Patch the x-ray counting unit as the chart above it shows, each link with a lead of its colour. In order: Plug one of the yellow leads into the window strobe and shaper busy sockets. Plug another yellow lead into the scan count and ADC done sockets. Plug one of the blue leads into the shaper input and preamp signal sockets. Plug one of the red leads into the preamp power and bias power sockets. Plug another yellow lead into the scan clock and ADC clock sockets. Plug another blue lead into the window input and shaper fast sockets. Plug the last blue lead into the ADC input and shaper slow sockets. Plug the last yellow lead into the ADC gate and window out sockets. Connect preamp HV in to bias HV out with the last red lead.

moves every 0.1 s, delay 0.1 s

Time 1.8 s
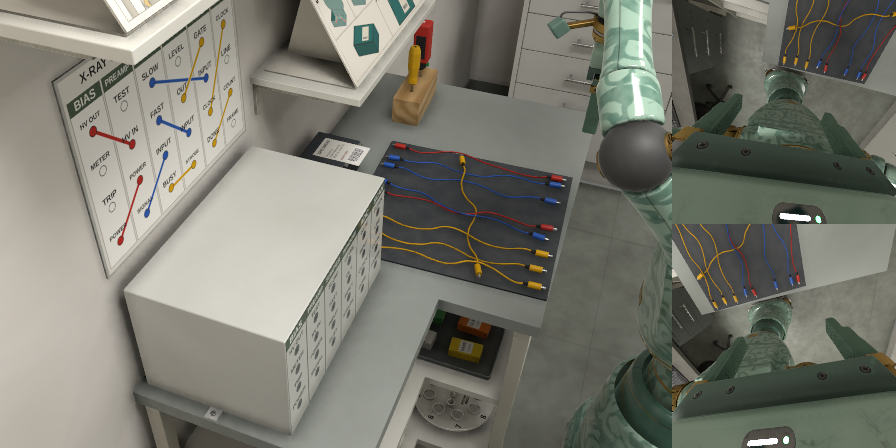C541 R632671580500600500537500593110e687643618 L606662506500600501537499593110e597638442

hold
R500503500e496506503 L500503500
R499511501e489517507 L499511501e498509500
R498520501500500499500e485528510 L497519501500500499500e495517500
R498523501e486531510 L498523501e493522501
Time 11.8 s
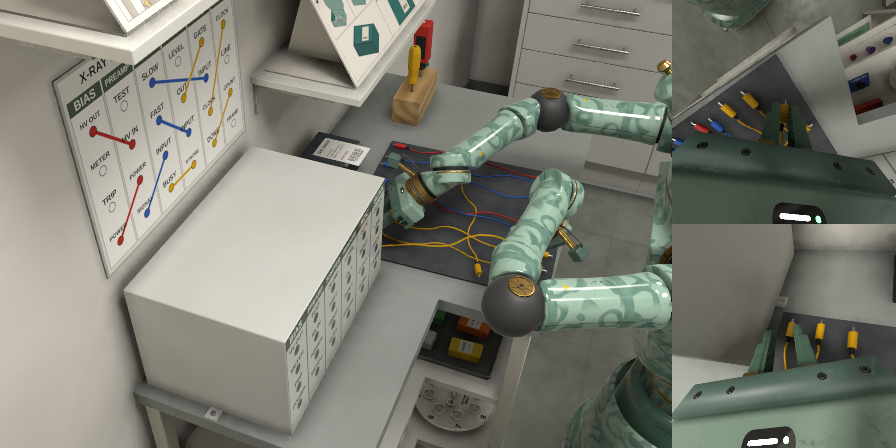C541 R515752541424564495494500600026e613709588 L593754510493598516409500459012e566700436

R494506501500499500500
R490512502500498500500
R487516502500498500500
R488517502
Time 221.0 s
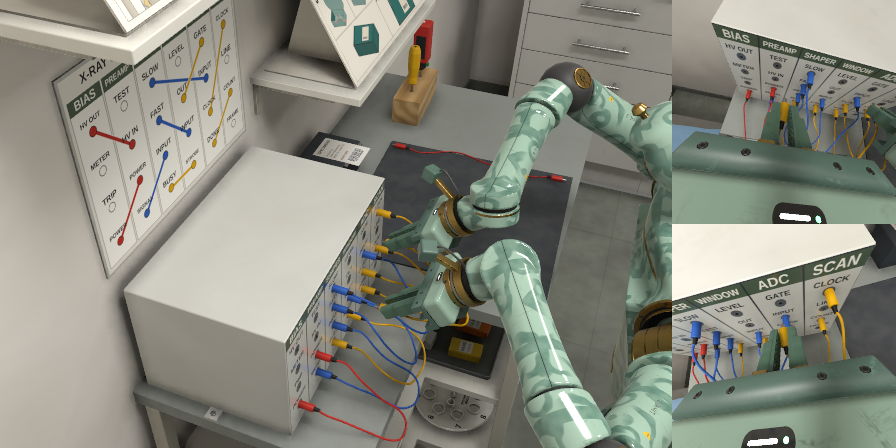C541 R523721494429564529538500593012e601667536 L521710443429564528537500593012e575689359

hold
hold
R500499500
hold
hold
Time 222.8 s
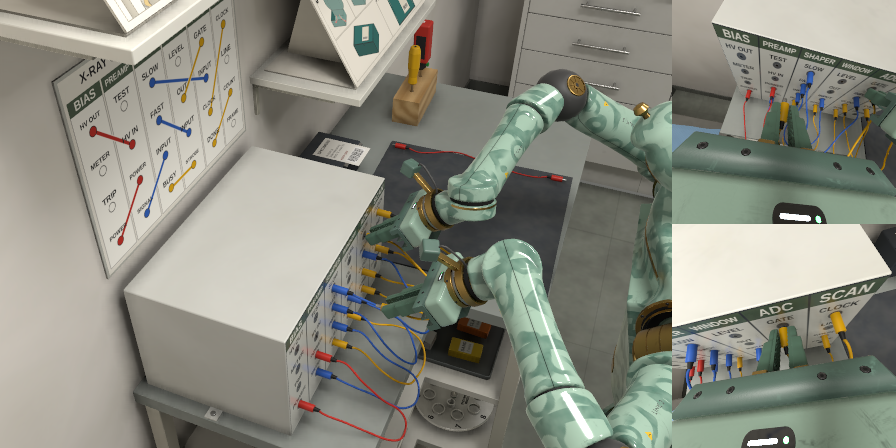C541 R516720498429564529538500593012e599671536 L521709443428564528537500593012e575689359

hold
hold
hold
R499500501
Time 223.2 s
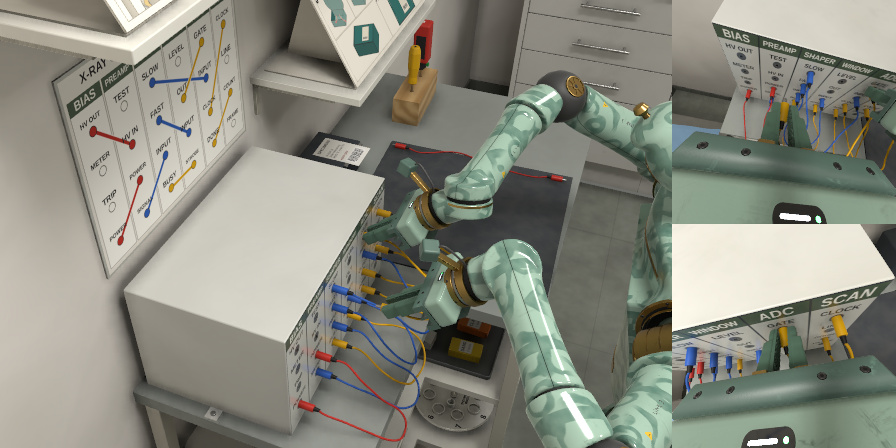C541 R515720498429564529538500593012e599671536 L521710443428564528537500593012e575689359

R502499499
hold
R502499499
hold
hold
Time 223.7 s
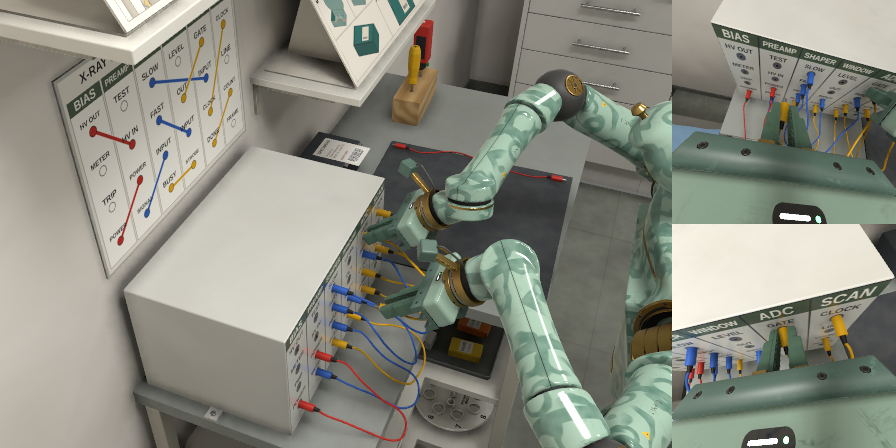C541 R515720498428563529538500593012e599670536 L521710443429564528537500593012e575689359

R502499499500500500514
hold
hold
hold
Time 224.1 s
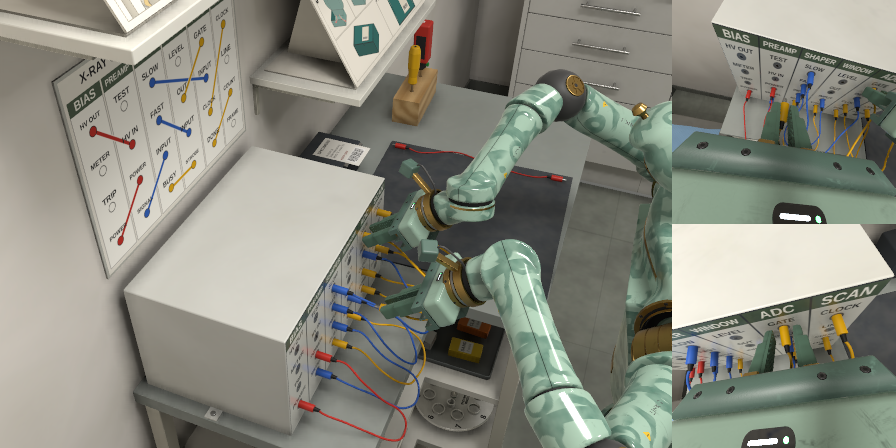C541 R515720498428563529538500593026e599670536 L521710443429564528537500593012e575689359

hold
R504497499
R507494498
R513488495
R518484494 L501500501
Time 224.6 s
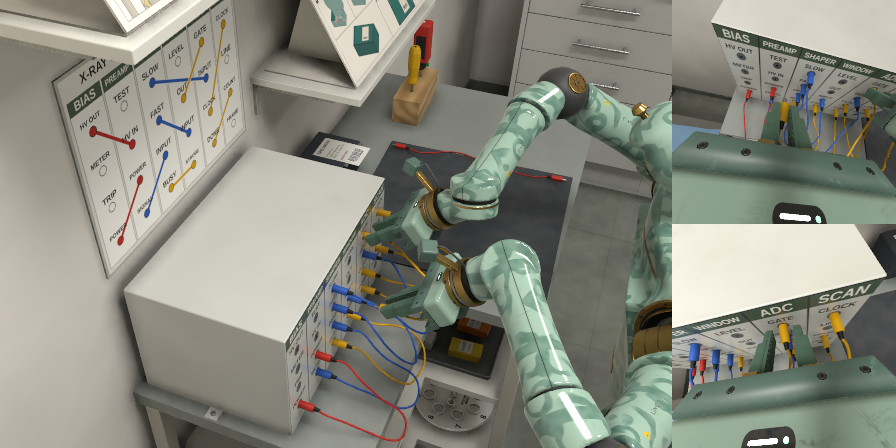C541 R518718497428563529538500593026e601668536 L521710443429564528537500593012e575689359

R524481497 L502501505
R529481503e514483514 L504504512
R533482513 L507510524
R535484522 L509515534
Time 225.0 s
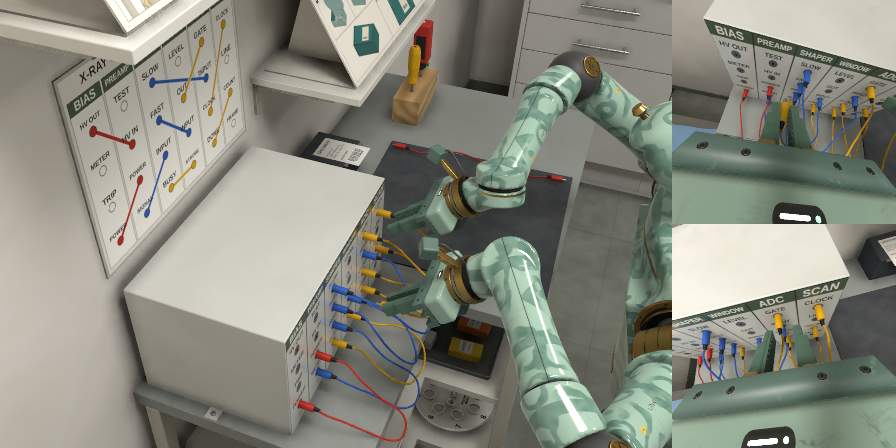C541 R527711497428563529537500593026e605663539 L522711447428564528537500593012e574688361

R536485530500500499500 L511518543
R537487533 L512520547500501500500
R534488533 L509522546
R530490528500500499500 L503522540
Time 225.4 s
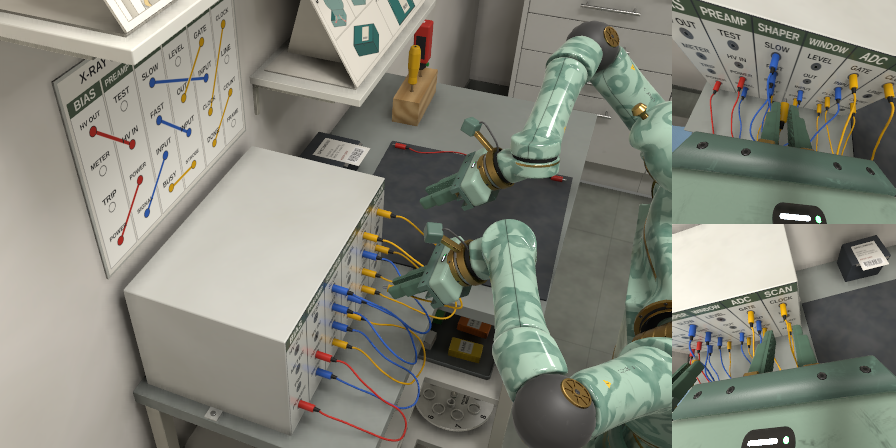C541 R544705510428563529537500593026e618654556 L526720467429564528537500593012e561680380

R522493520 L494521530
R514495512 L487519520
R506497506 L482517512
L482514508
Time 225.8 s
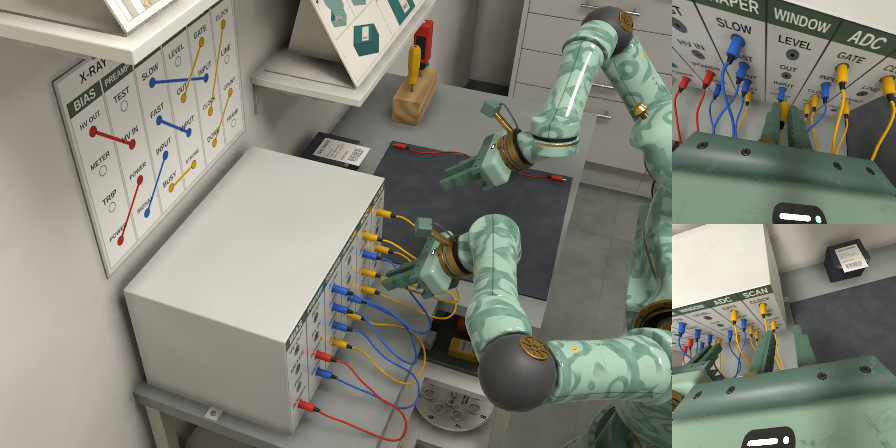C541 R550703516429564528537500593026e624652562 L521729477429565528537500593012e555681390

L486509505
R501500500 L492505503
L497502501
hold
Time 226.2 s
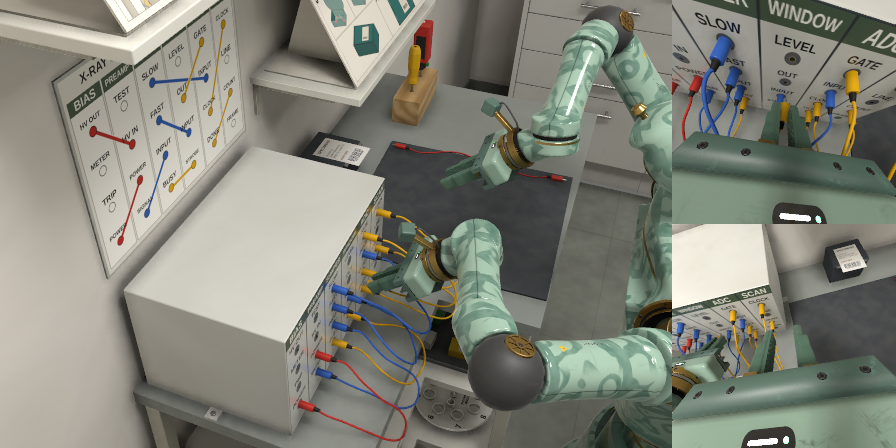C541 R550703517429564529537500593026e624652562 L517732478429564529537500593012e553684392

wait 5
L500499499
hold
hold
hold
L498499500
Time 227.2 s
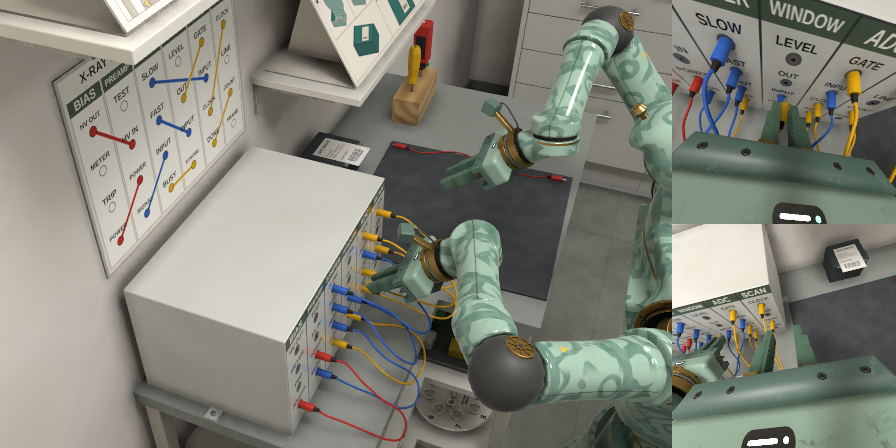C541 R550703517429564529537500593026e624652562 L517732478429564529537500593012e553684392

L494498500
L490498501
L488498502500500501500
L489498503
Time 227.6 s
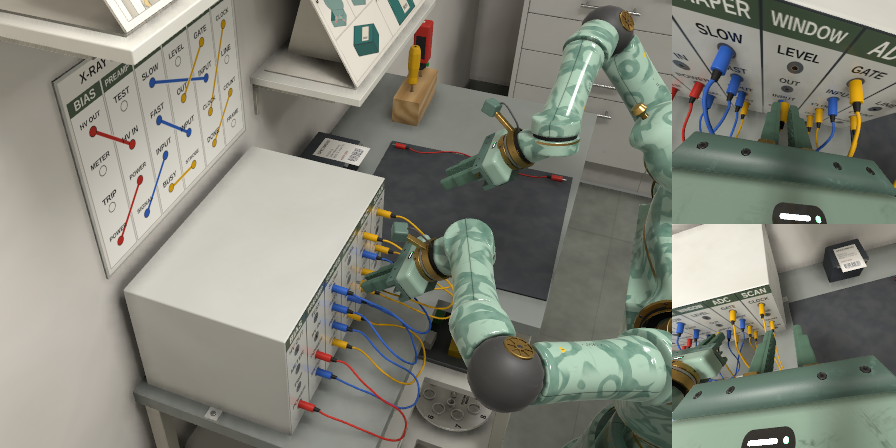C541 R550703517429564529537500593026e624652562 L513731478429564528537500593012e553684392

L490499504
L491499504
L490500503
L490501503
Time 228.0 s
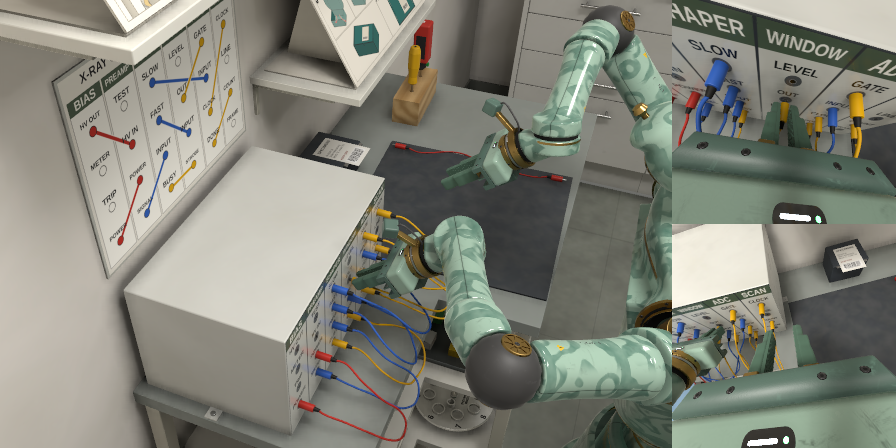C541 R550703516429564529537500593026e624652562 L510731480429564529538500593012e552685393

L491501503501500501500
hold
R499500500 L495501501
hold
hold
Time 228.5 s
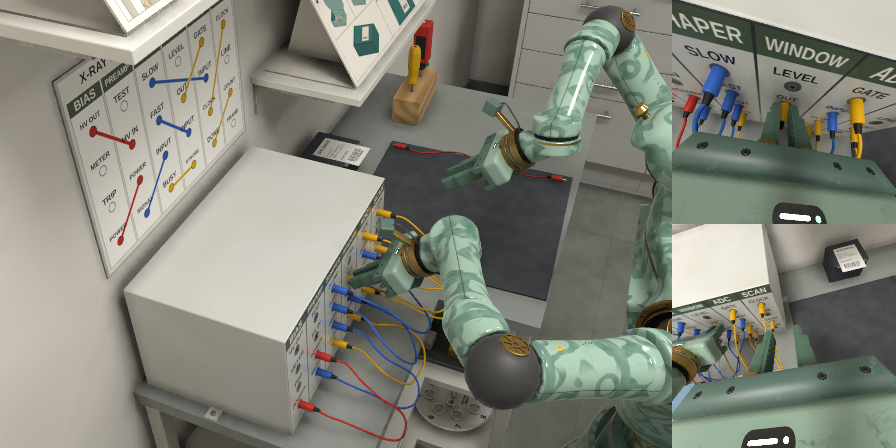C541 R550703516429564529537500593026e624652562 L509731480429564529538500593012e552685394

L498500500
L501500499
L502500498
hold
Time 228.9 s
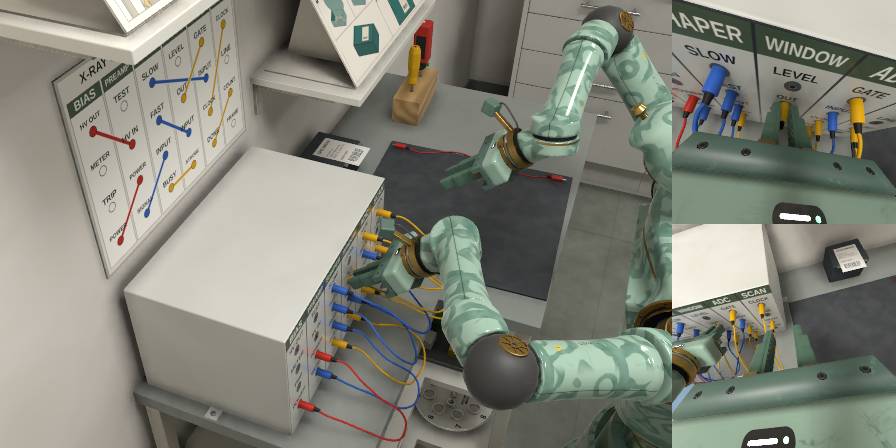C541 R550703517429564529537500593026e624652562 L509731480429563529538500593012e552685393

hold
L502499499499500500514
hold
L501499499500500500500
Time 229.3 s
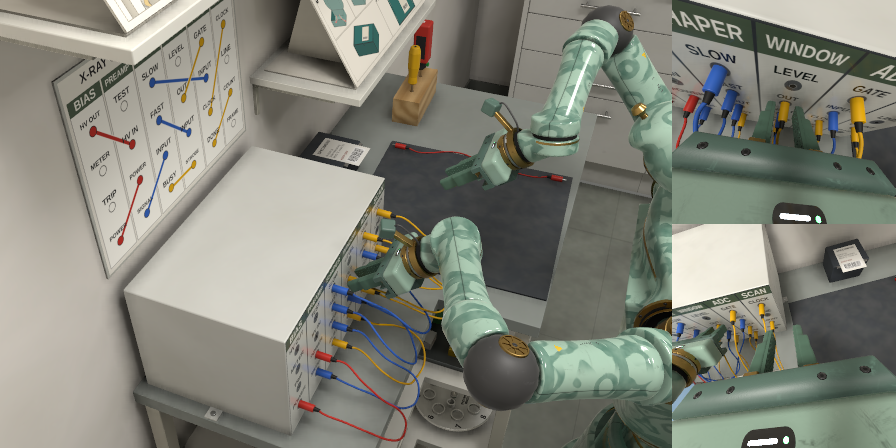C541 R550703517429564529537500593026e624652562 L509731480428564529538500593026e552685393

hold
R501500501 L501499500
R503501505 L503497499
R505502511 L507494498
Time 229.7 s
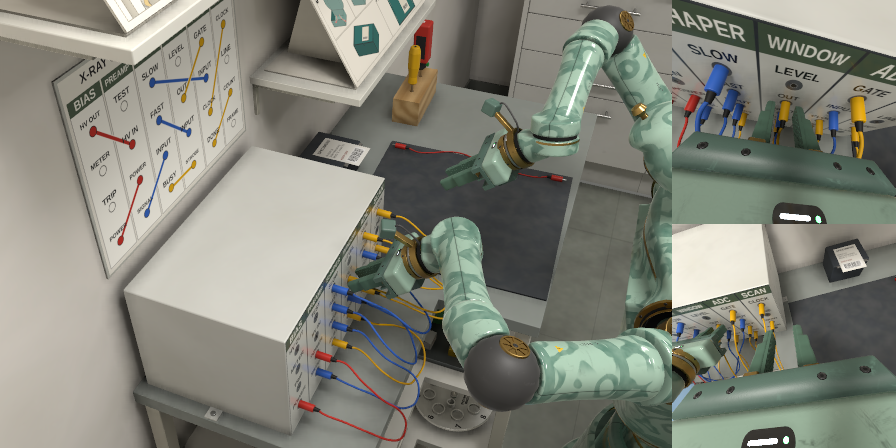C541 R550703517429564529537500593026e624652563 L510731480429564529538500593026e553685393

R510504521 L511490496
R514506530 L516486494
R517508538 L521481493
R518509542 L526477493
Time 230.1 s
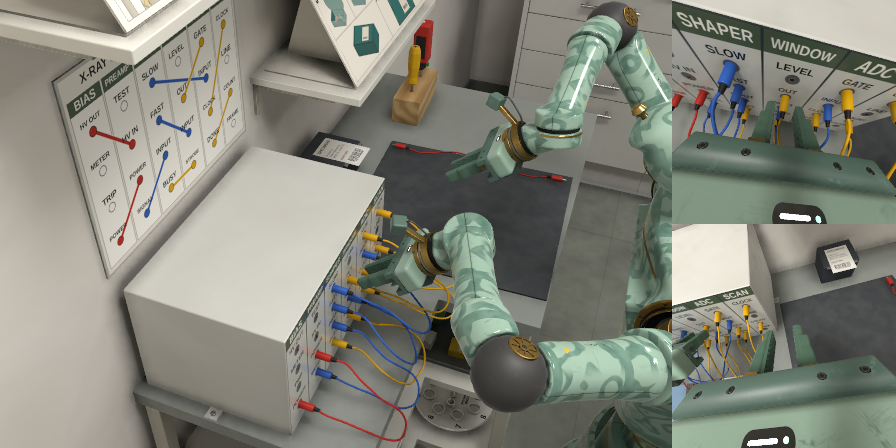C541 R555706529429564528537500593026e631655574 L516725477428563529538500592026e555682390

R517509540 L529474494500499499500e512478495
R515508535 L531472495e512478498
R512506526500501500500 L530473497
R508503516 L528477499
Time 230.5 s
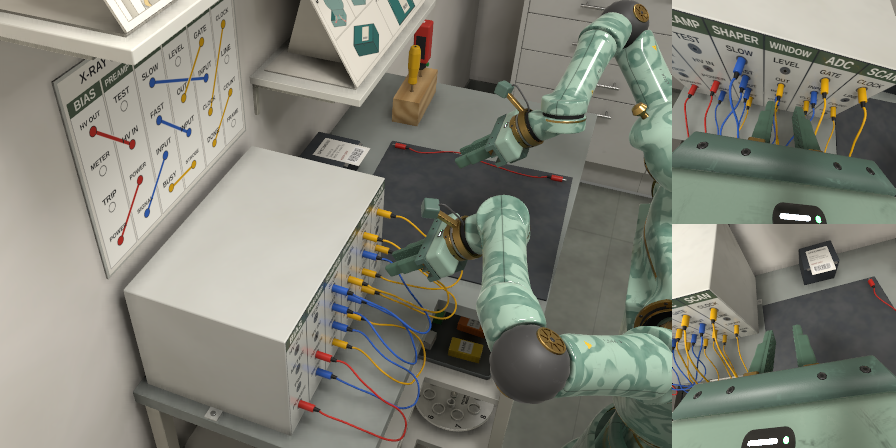C541 R561709543429564528537500593026e641660586 L528715475429564529538500593026e559674388

R503501507 L521483500
R501500502 L513488500
L506494500
hold
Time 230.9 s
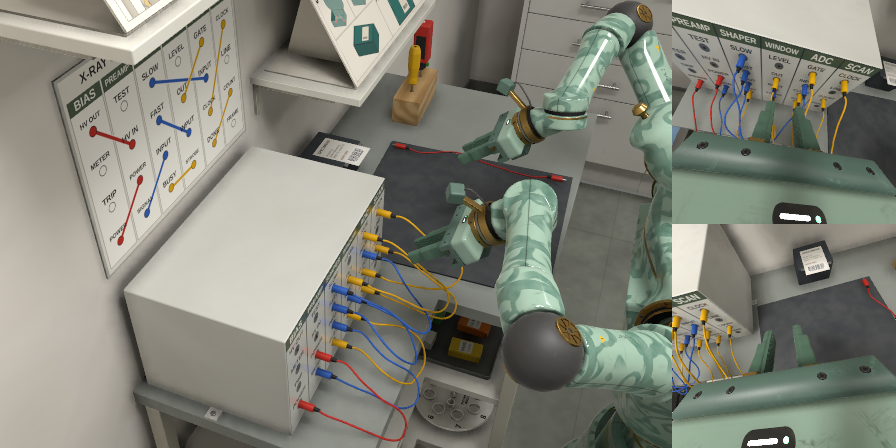C541 R562710545429564529537500593026e643661587 L534709475429564529537500593026e562670389

hold
hold
B500497499
B501489496
B502478492
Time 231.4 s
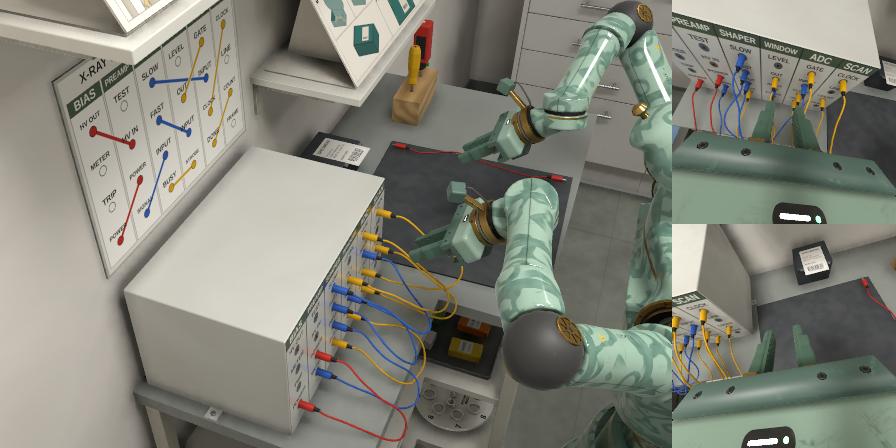C541 R562710546429564529537500593026e643661587 L534710476429564529538500593026e562669389

B503467487
B504456482
L501499501 B505447479
B505441477
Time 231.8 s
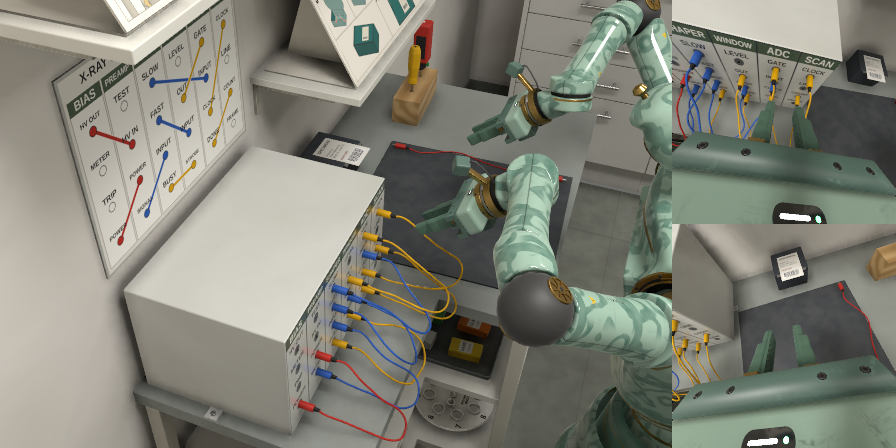C541 R572710569431564532542500591026e655661607 L540710501430564533542500591026e563670413

B505436475
B505434473
B505433473
B505436475
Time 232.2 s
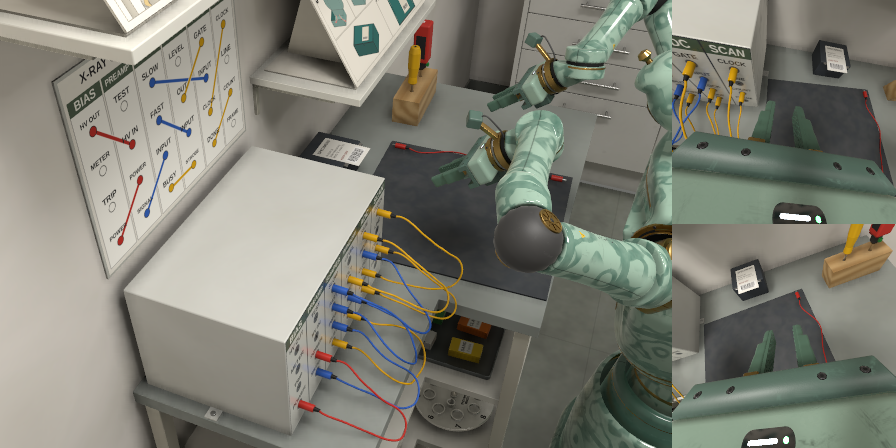C541 R586710598433564537548500588026e669661627 L550709532433564537548500588026e567670438

B505443478
B504450480
B504460484
B503470488
